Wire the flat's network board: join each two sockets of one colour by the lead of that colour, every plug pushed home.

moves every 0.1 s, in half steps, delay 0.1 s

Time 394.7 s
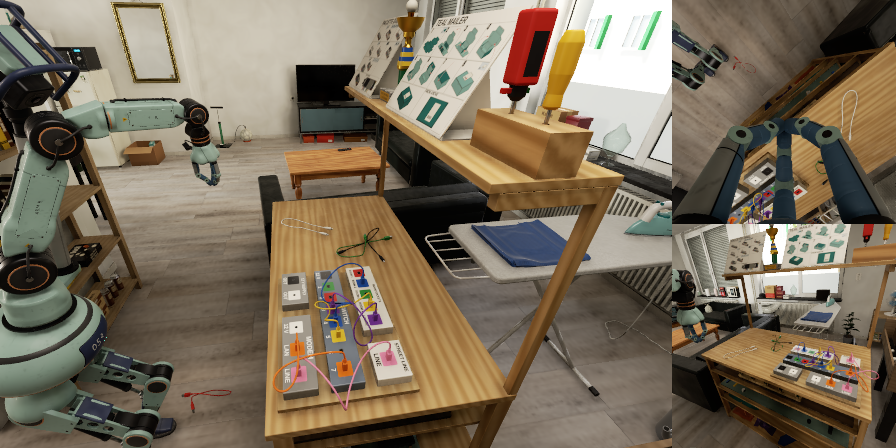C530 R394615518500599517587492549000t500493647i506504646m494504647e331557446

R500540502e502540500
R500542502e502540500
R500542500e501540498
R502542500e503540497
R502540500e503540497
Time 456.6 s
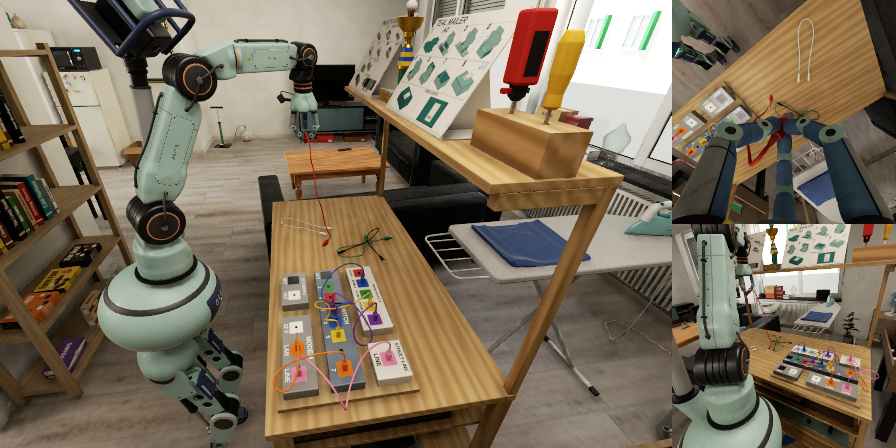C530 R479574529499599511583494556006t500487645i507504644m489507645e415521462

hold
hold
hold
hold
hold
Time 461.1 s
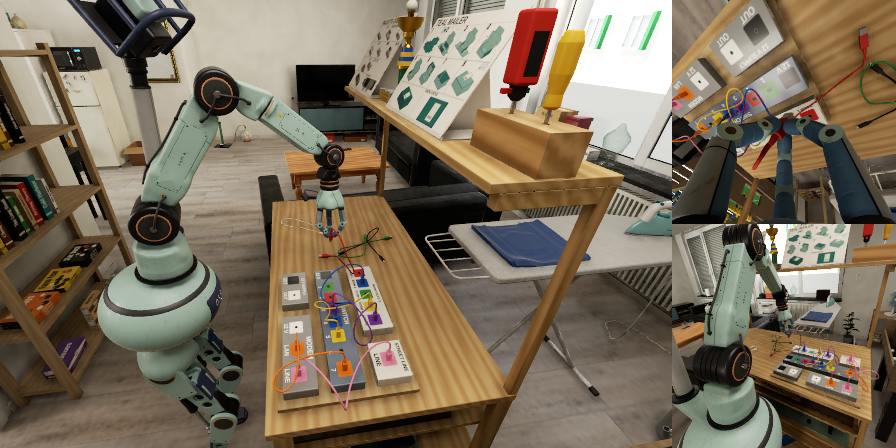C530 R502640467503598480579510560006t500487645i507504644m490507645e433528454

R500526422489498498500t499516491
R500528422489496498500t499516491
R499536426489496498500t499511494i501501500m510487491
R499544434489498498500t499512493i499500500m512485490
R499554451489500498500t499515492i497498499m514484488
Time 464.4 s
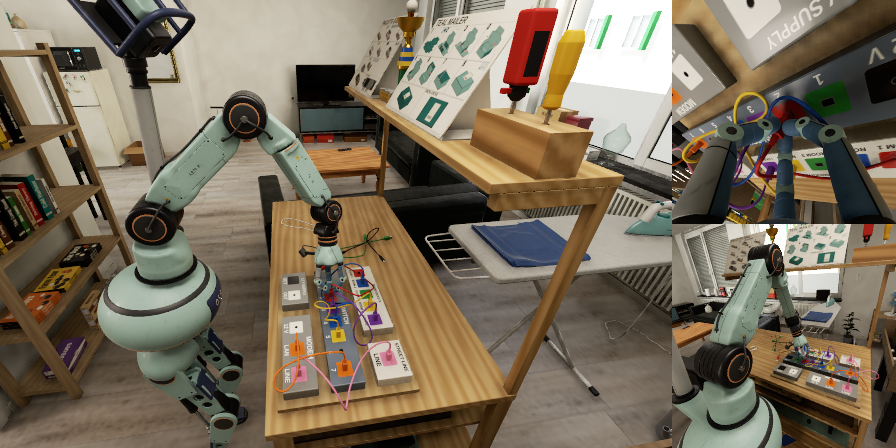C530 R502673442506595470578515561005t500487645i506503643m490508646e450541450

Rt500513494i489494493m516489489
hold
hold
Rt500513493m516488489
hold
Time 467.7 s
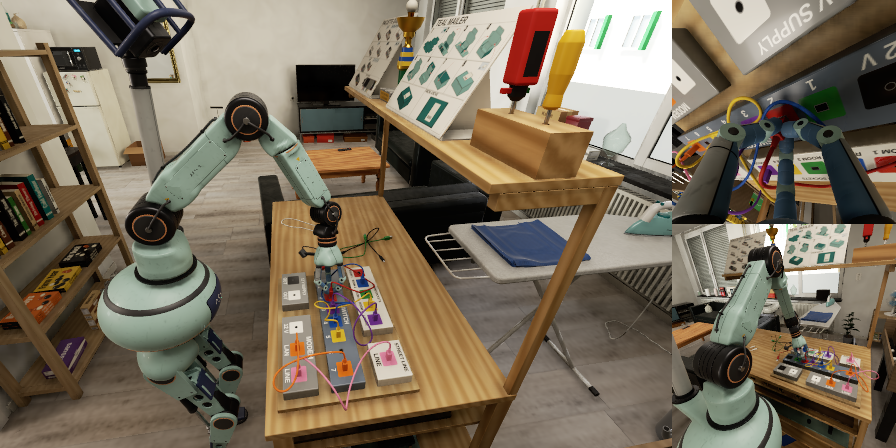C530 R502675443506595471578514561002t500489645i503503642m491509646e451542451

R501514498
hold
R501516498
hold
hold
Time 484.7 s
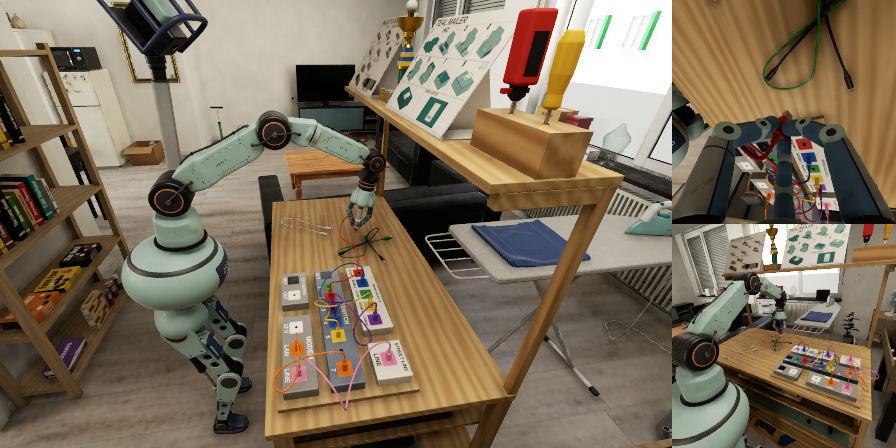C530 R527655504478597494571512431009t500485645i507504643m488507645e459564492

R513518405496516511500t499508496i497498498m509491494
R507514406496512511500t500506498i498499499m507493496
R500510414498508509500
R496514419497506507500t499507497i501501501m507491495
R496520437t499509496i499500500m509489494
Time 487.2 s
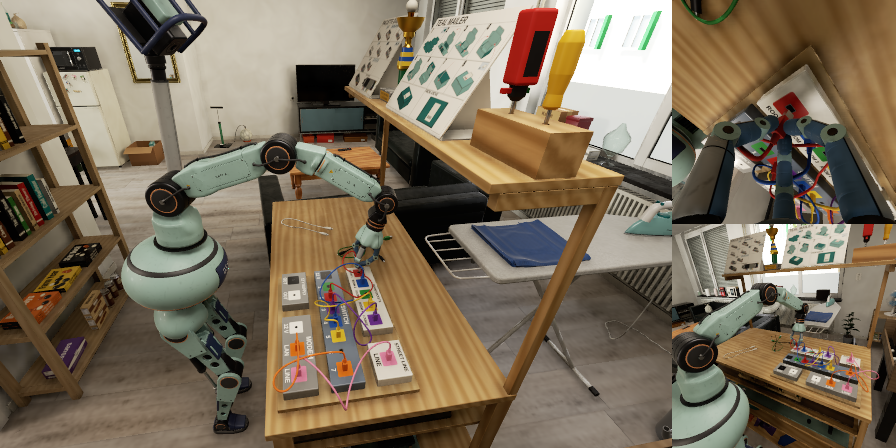C530 R527671472473596498550512415010t500484646i507504643m488508645e465573475

R500510500t500507497
R500510500t500506498i498499499m507495497
R500508500
R500506500
R500506500t500507497i497498499m508493496
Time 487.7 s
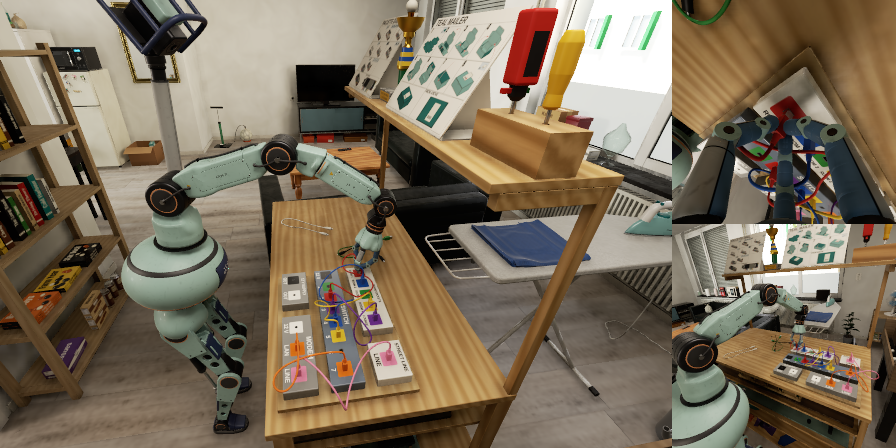C530 R527673472473596498551512415009t500485646i507504643m488509646e465574475

R500508500t500509496i495497497m510492494
R500508500t500511495i493496496m512491492
R500500500t500513494i492495495m515489491
Rt500514493i490494494m516489490
hold
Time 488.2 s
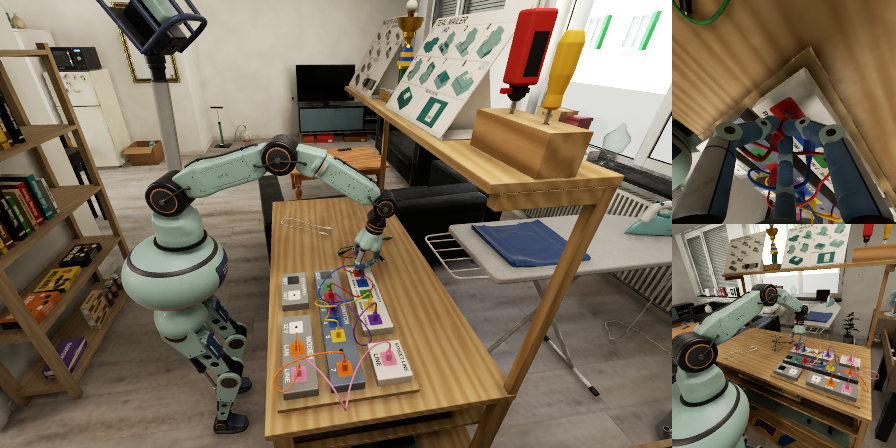C530 R527673472474596498551512415007t500486646i505503642m489509645e465574475

hold
Rm516488490
hold
Rt500515493i489493493m518487489
R500504500t500522487i481489484m526483480
R502506500i480488484m527482479
R504508501t500523486i480488483
R504508501
R506508501500500500500
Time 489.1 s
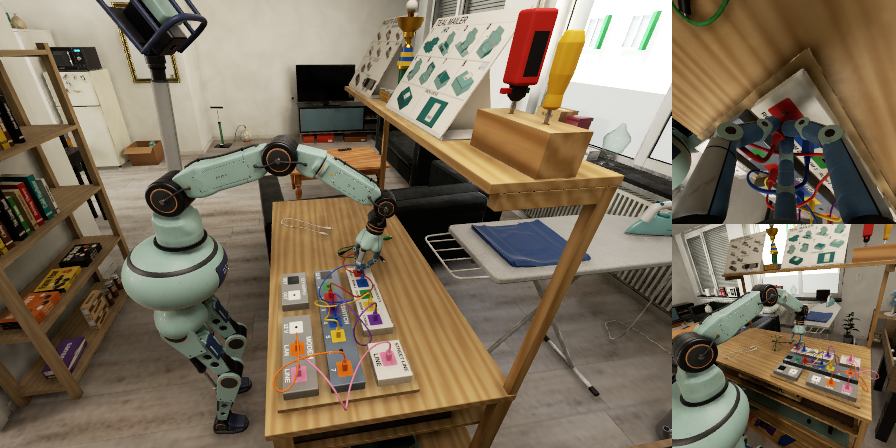C530 R528674472474596498551512415005t500487645i504503642m491510645e466575475

R506508501
R506508501
hold
R504506501
R502508500
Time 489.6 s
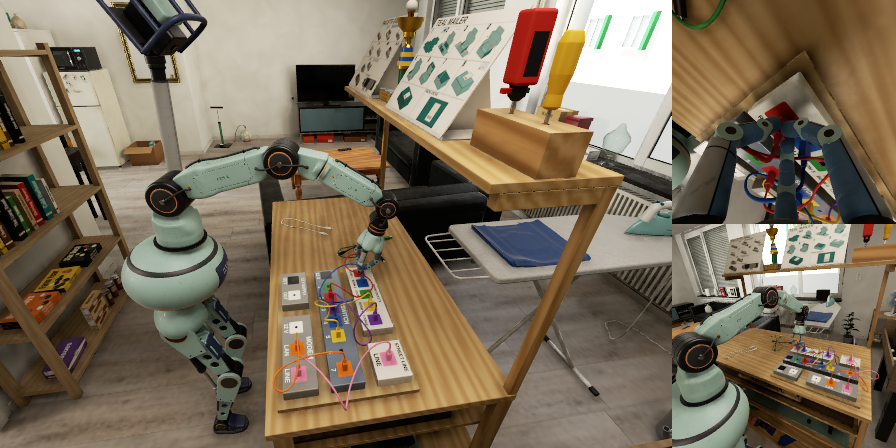C530 R529675472474596498551512415004t500487645i504502642m491510645e466577476

hold
hold
Ri481489484m525480478
R502510500t500525484i478487481m528479475
R502514500i478487480m528479474
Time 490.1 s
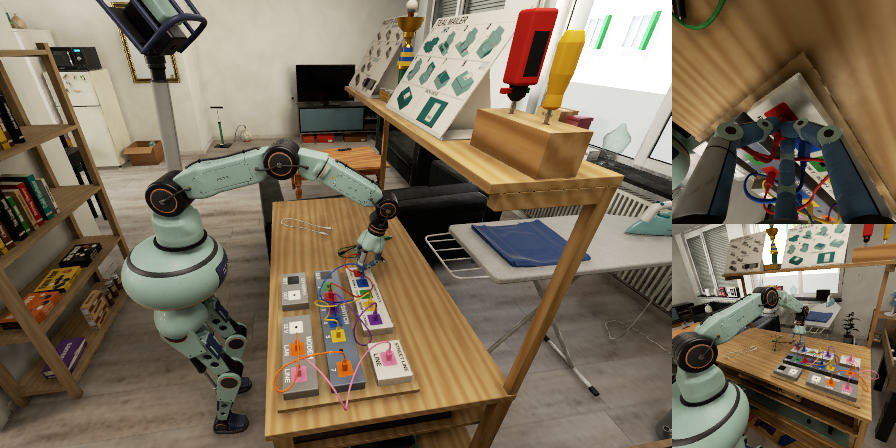C530 R529675472474596498551512415004t500487645i503502641m492510645e467578475

R500516500
R500518500
hold
R500518498
R498518499
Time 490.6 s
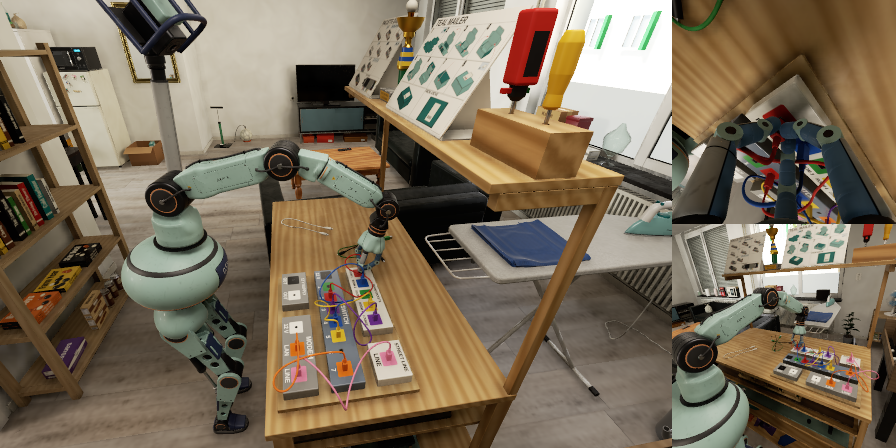C530 R529676472474597498551512415003t500487645i502502640m493510644e467578476

R498518499
R498518499
R500518498
R500514498
R500516498
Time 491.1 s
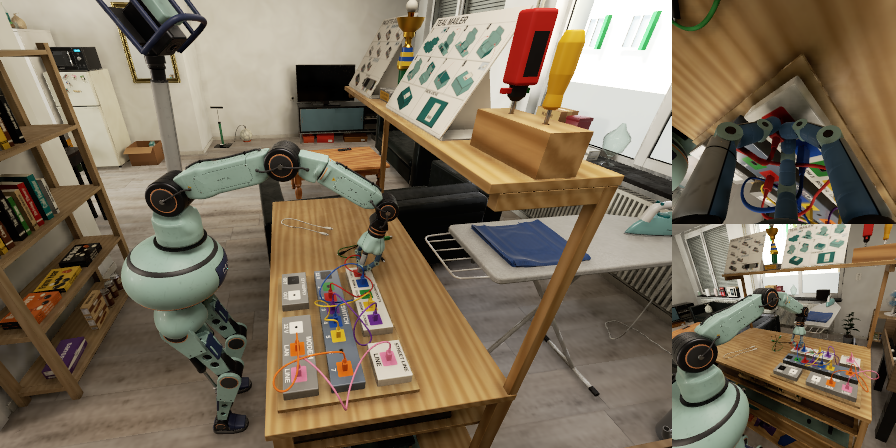C530 R529677472474597498551512415002t500487645i502502640m493510644e467579476

R500518498
hold
Ri482491484m520479479
Rt500521487
R500500498t500492504i514509508m493501505
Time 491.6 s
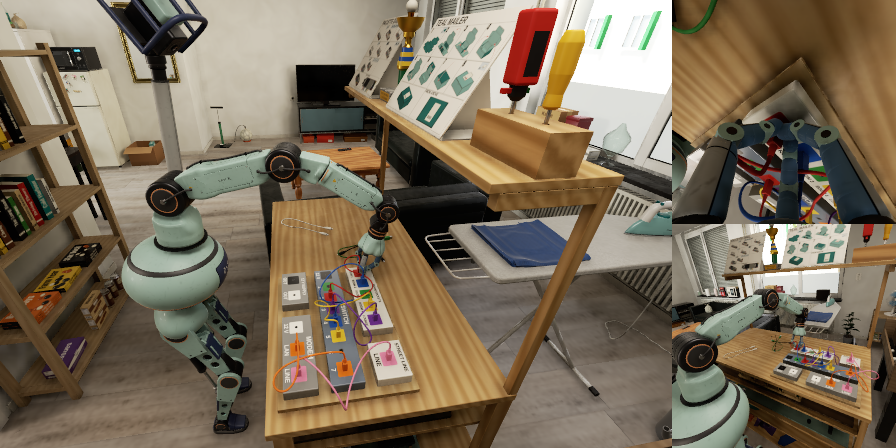C530 R530679473474597498551512415000t500490643i500499639m498510642e467580476

R499500496t500493503i513508507m492501504
R496504493t500494502i512507506m490499503
Rt500491500i511508503m486501502
Rt500491500i511508502m485504502
R498504499i512509504m485503502
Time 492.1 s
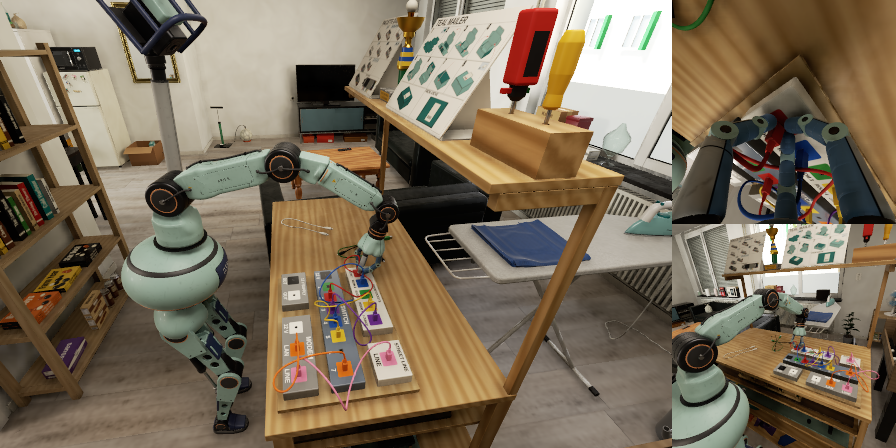C530 R529678472474596498551512415022t500476646i512506642m484512646e467580475

Rt500499500i513510504m488501501
R500502500i514510506m491500501
R500500500i515510506m494499501
R502494500i516510506
R502486500i516510506m500500501
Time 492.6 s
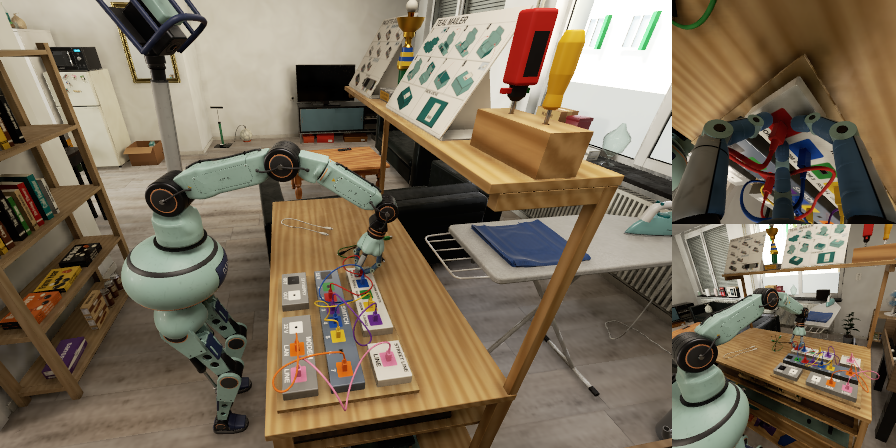C530 R529677472474597498551512415032t500477646i518511645m474512647e467578475

R500474500500500498500i514508505m502500500
R500460500499500496500m503500500
R500438502500500492500i496497499m503500499
R499420504500500492500i491494497m504500499
R501404512503500487500i490494497m504500499
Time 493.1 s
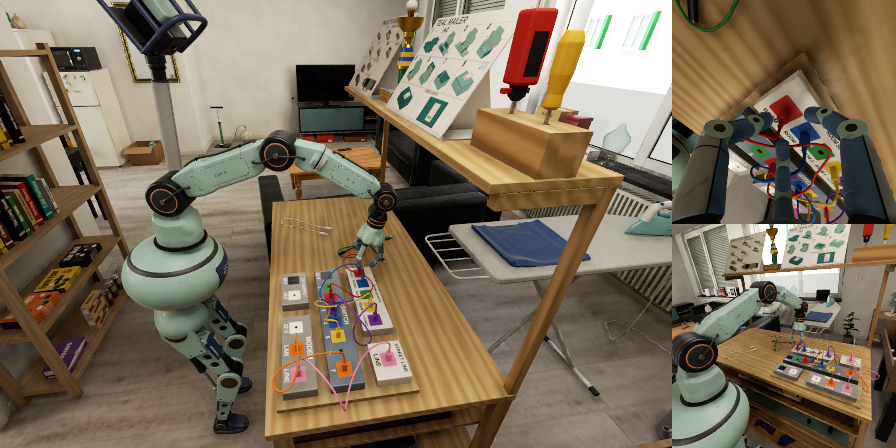C530 R529664472479598498551509415037t500477646i526515648m477512647e462567476

R503396524506502482500
R508404543509504475500
R515424566514506472500
R524454587518508473500i499499500
R529484598520510473500
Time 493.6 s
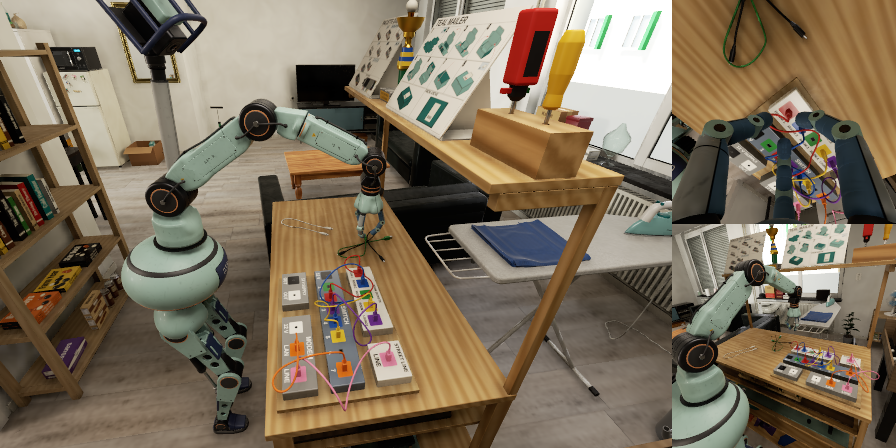C530 R534641490504599510549507413030t500477646i520512647m480512646e451548480

R530500604525512474500
R529502606525516474500
R529502606525518474500
R529502606525518474500
R531512606523520476500
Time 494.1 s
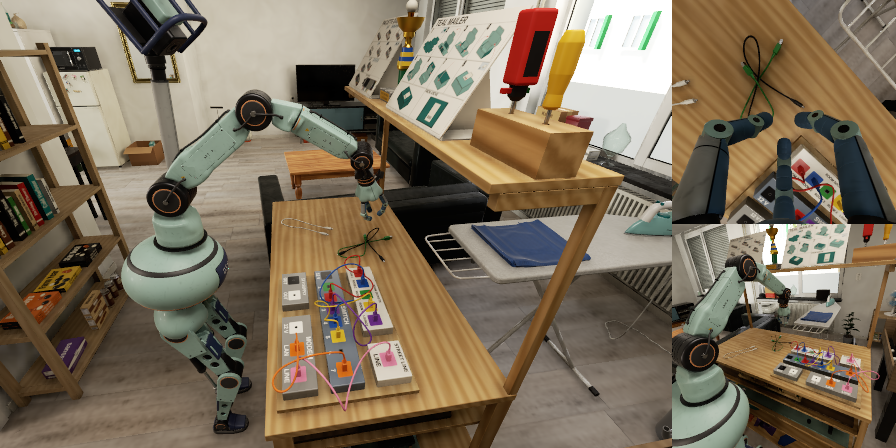C530 R542641517528592527539515409030t500477646i520511647m480512646e447544488

R530526604522520480500
R529548596521520485500
R526566586518520488500
R524582577512516491500
R520592569511514493500
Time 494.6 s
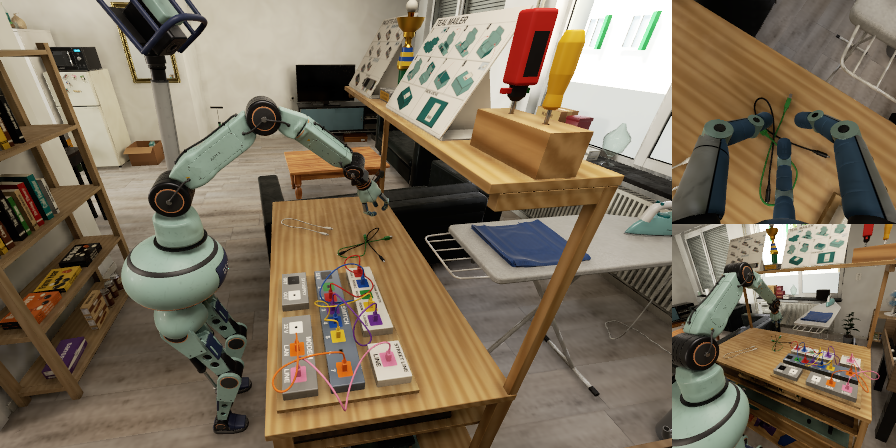C530 R550654541545582535525526407030t500477646i520511647m480512646e452554498

R517594558
R515590546502502500500
R513582538500498502500
R509568529
R507550521502498500500
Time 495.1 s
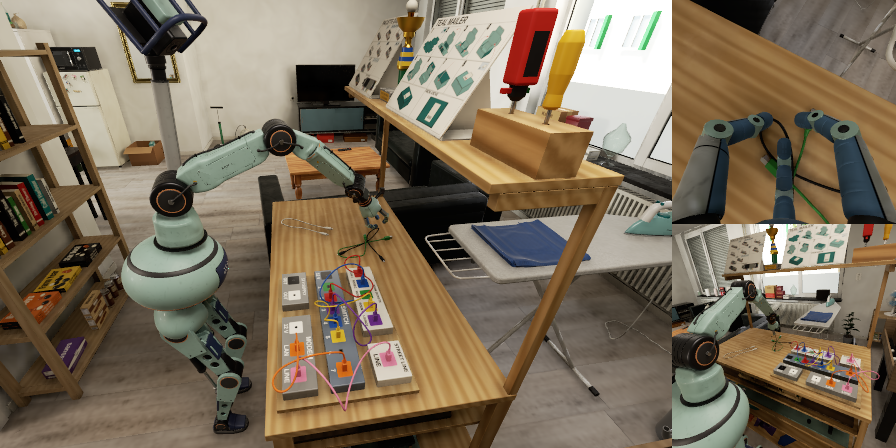C530 R553677554546581536523529407030t500477646i520511647m480512646e460572506

R505534513502498500500
R502522508
R501512504
R500504502
hold
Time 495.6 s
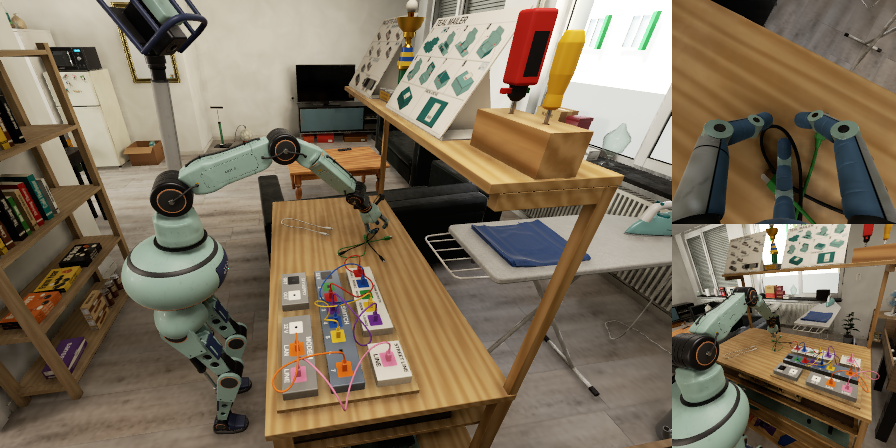C530 R554682556545581537523529407030t500477646i520511647m480512646e461577508

hold
hold
R500504500
R500508500
R502510500
R502510501
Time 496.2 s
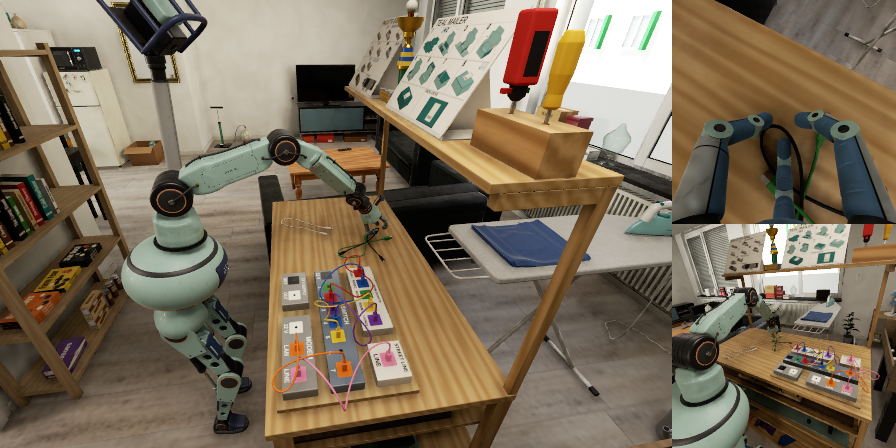C530 R554684556545581537523529407030t500477646i520511647m480512646e461578508

R500510502
R500510502
R500510500
R500510500
R500510500
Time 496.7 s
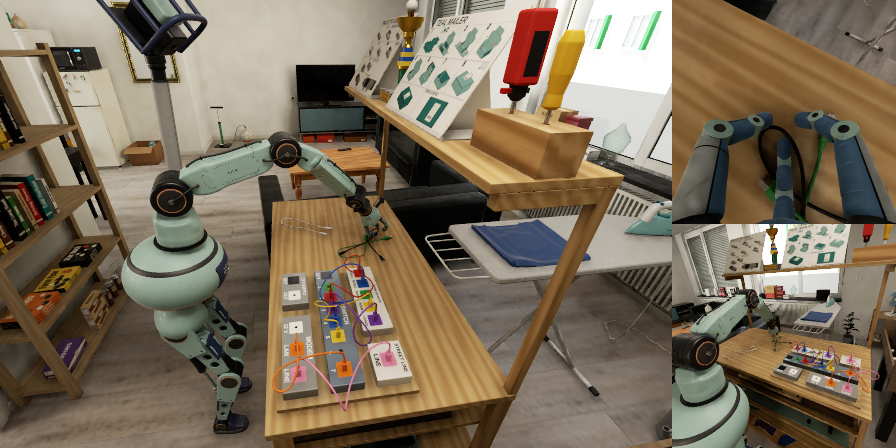C530 R554686556545581537523529407030t500477646i520511647m480512646e462580508

R500510502
R500512502
R500498500m498500502
hold
Rm497501502
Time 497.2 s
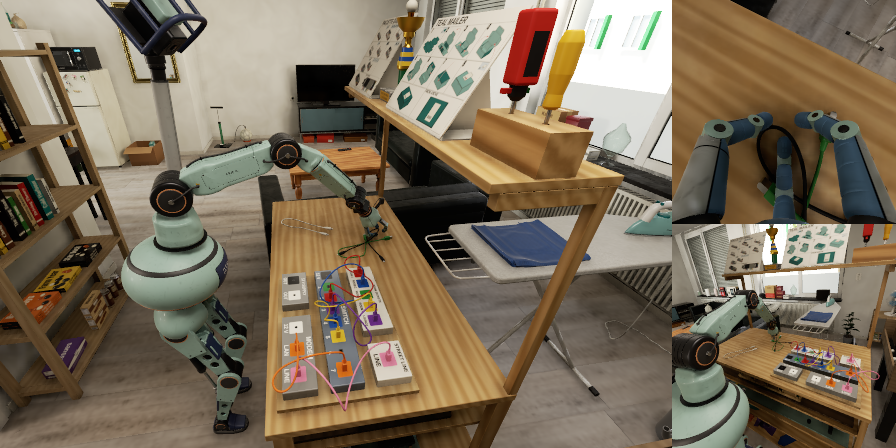C530 R554687556545581537523529407029t500477646i520511647m481511647e462581508

Rm499501500
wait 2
R510500506m498501501
R521500510500498498500
R530500514
R534500515500500500500
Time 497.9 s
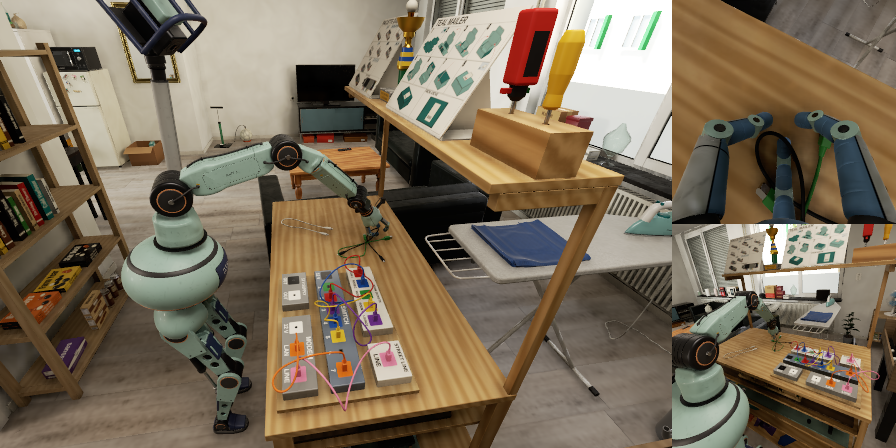C530 R557687557546581537524529407029t500477646i520511647m480511647e463585509

R539500516
R541502515
R539502516m499501500
R534500513
R527502510m498502500
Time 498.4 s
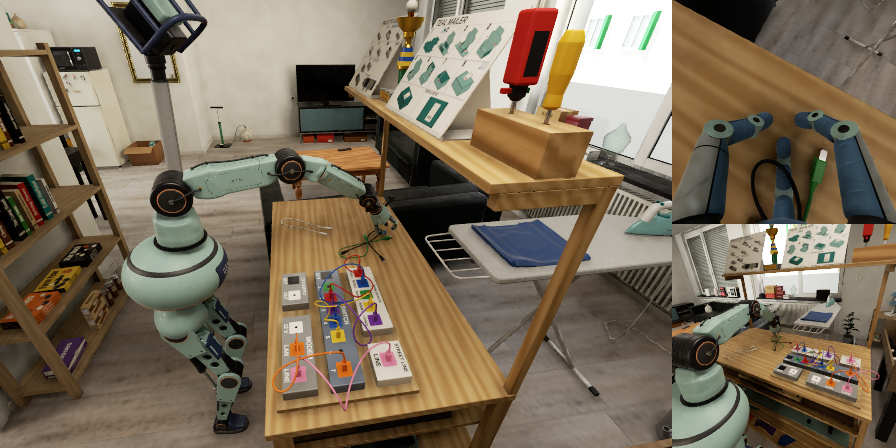C530 R567687561545581537524529407029t500477646i520511647m480511647e465599510

R518500506
R505496503
R496492499m499501501
R491482496m501500500
R491470496m501499500
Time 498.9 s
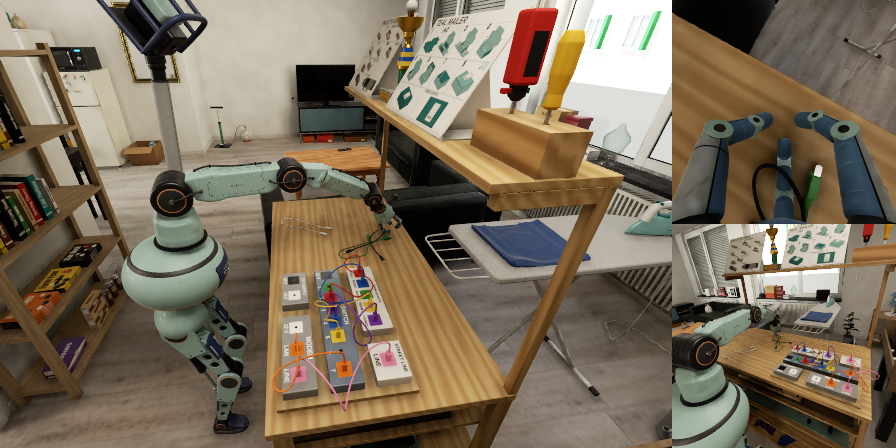C530 R569686562546581537524529407031t500477646i520511647m479513647e465600510

R493462497
R496458499m501499500
R496466499
R498476500
R500490500
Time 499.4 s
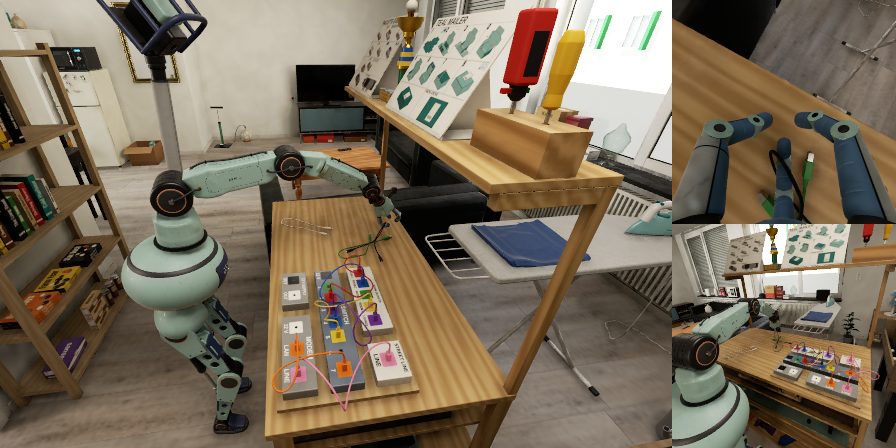C530 R567676562546581537524529407030t500477646i520511647m480512647e464590509

hold
hold
R500508498t500494501i506503500m494503500
R498516499t500487501i512507500m489507500
R497524497t500488500
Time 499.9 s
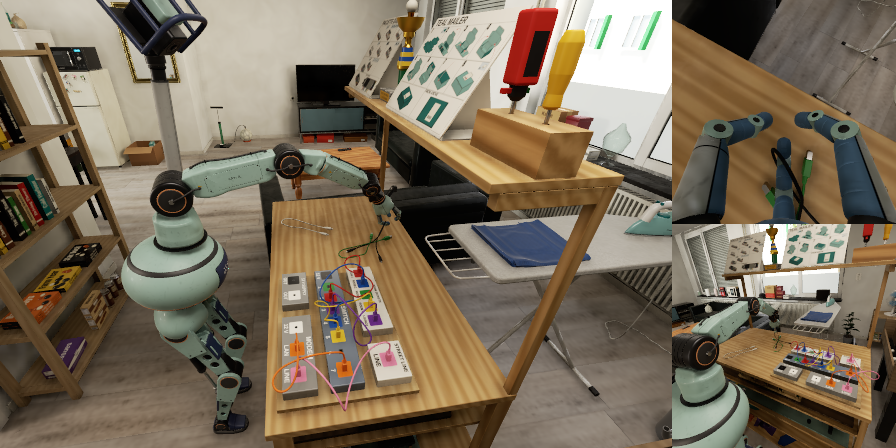C530 R567676561546581537524529407036t500474647i522513647m478513647e464591509

R495530497m493504500
R492530494
R488526491
R485518487
R482512484
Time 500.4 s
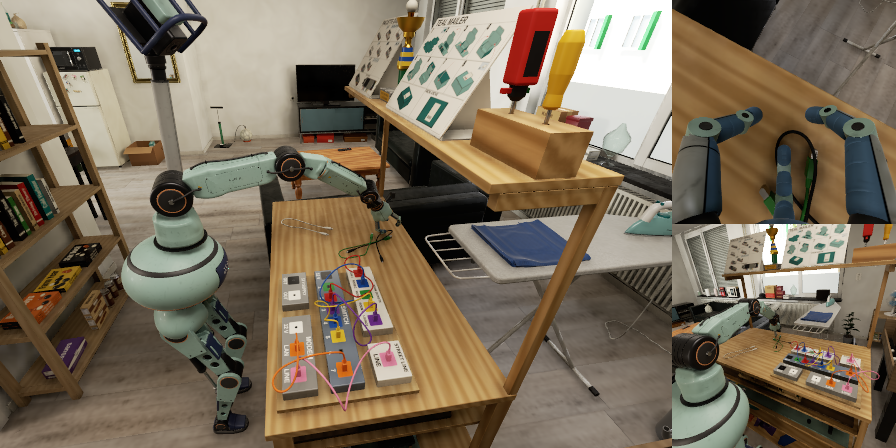C530 R565683560546581537524529407056t500464646i531518647m469518647e464591509

R480504484
R480498484
R482494486
R485490489
R490488494
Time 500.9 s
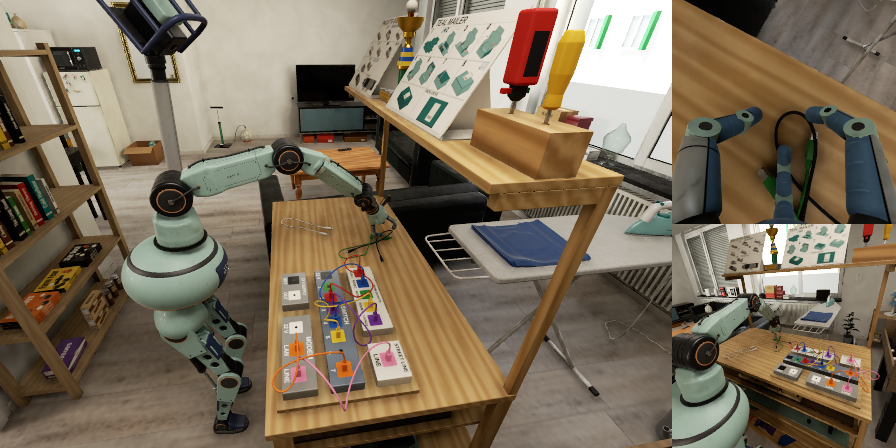C530 R560684556546581537524529407056t500464646i531518647m469518647e463583507

R495490497
hold
hold
R500500500
hold
R500498500500498500500t500505500i495497500m506497500
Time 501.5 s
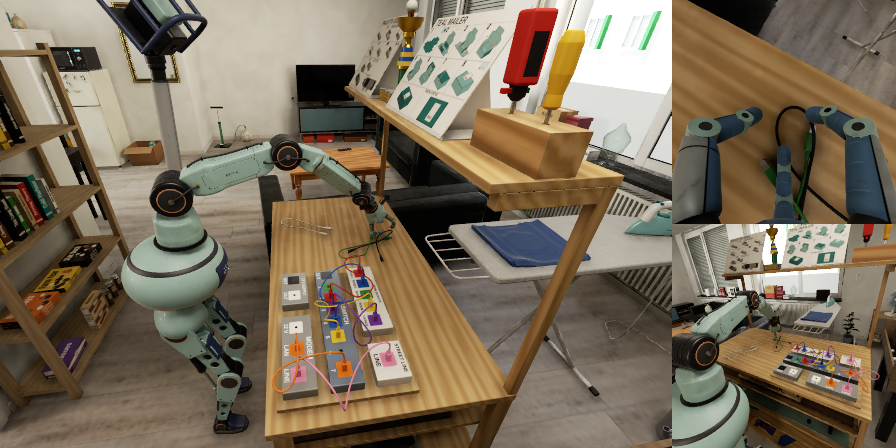C530 R559682555546581537524529407056t500464646i531518647m469518647e463582507

R500490498498490499500t500511500i489494500m511494500
R497482495495482495500t500511500m511494500
R493478489492472494500t500502500i496498499m504497499
R492478483490462494500t500512496i485491493m515491493
R491480479490456492500t500504499i494497498m506496498
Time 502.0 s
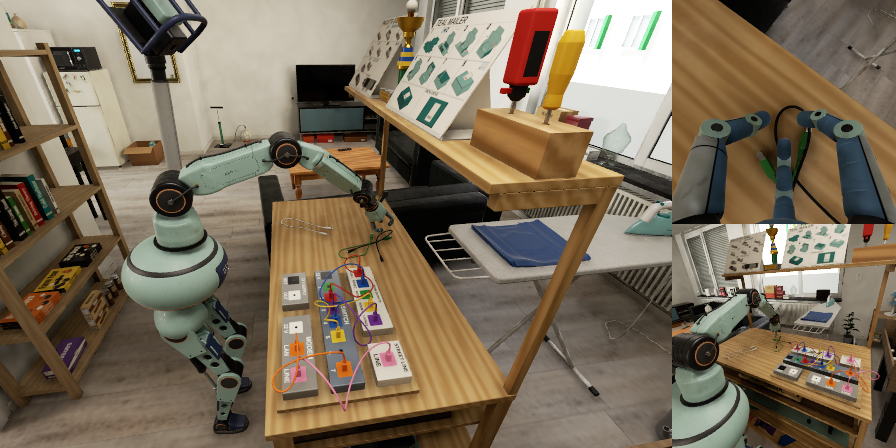C530 R558677553541581542544522413030t500475646i520512645m481511645e463578504

R489484478491452488500t500514495i484490492m517490492
R488488476492450485500t500497502i505503503m494503503
R488490476494450485500t500504499i495497499m504498499
R488492476496450484500t500494503i509506505m490506505
R489494478500450482500t500496502m493504503
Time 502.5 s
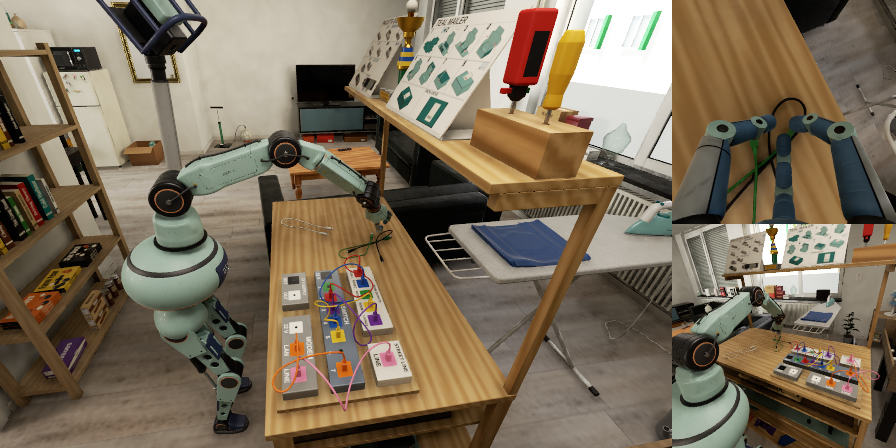C530 R555674547530580553580509441015t500482644i513507644m488507644e464577497

R488496476501450479500i507504503
R489498478503452477500
R488498476504452474500
R488498476508454472500
R486498475510456471500
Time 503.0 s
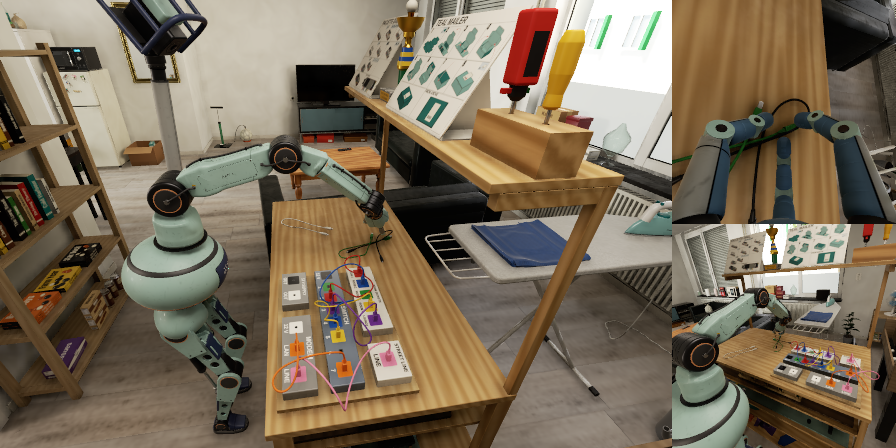C530 R551673541521572567598489481029t500477646i519511646m481511647e466579489

R486500475509458469500
R486502475511462469500
R483504473512466471500
R482506475511474475500
R485508479508480480500
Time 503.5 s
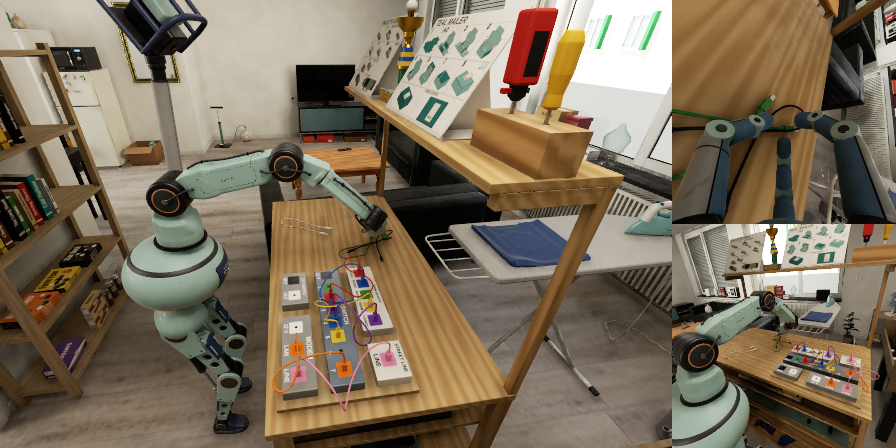C530 R547673534514560579592463511029t500477646i519511646m481511647e468582482

R487512487506488488500
R488514494501496498500
R492512500500498502500
R497506503
R500504502
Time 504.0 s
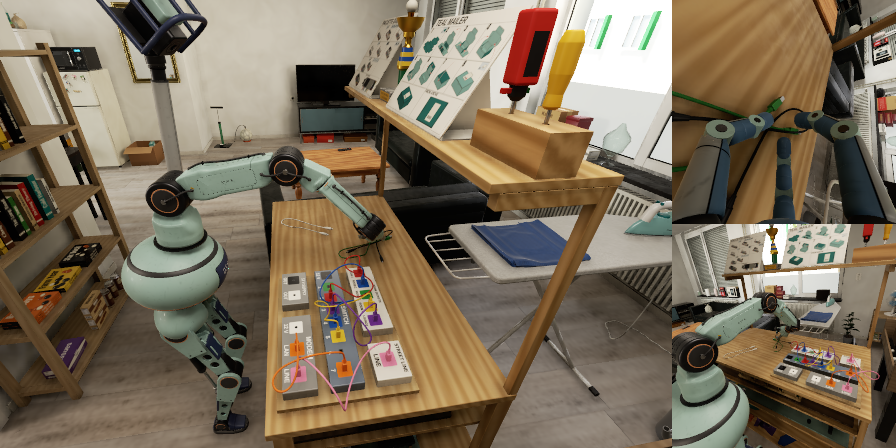C530 R544676533512557581590459516029t500477646i519511646m481511647e468584480

hold
hold
hold
R499506515500504500500
R498516527500506500500
R498524537500508500500
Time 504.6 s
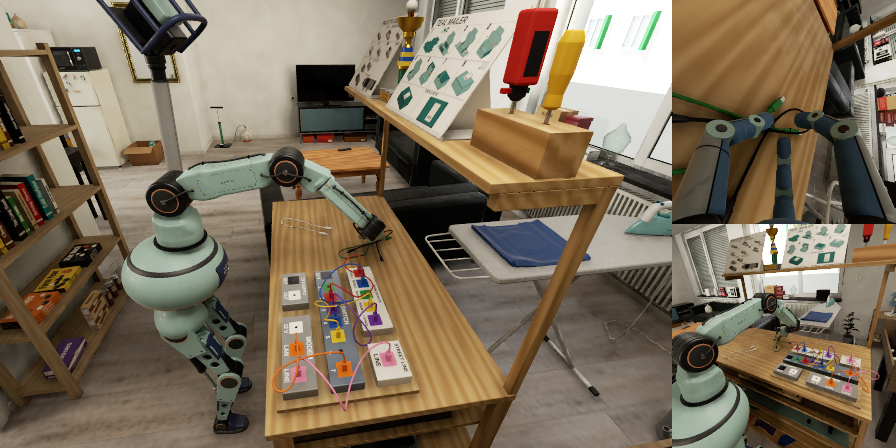C530 R544678536514557581590459514029t500477646i519511646m481511647e468585482

R501528541500508500500
R503530538500508500500
R502530534500506500500
R502524528
R504518518
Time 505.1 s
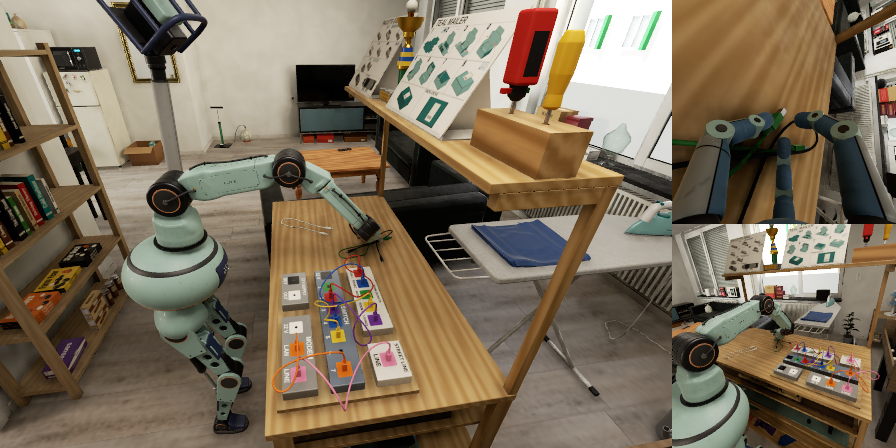C530 R544685545518557580591459509029t500477646i519511646m480511647e469590488

R502510508
hold
hold
hold
hold
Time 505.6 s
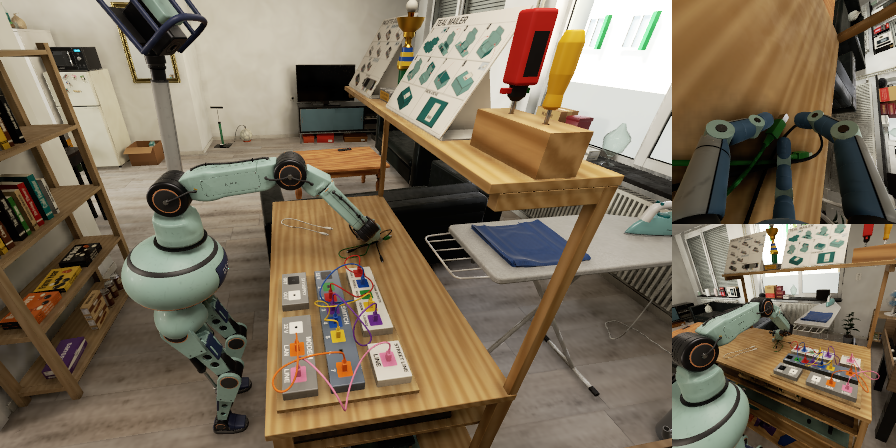C530 R545686547519557580591459508029t500477647i519511646m481511647e469591488

R500504502
R500508502
R500510500500502500500m499501500
R500510500
R500500500
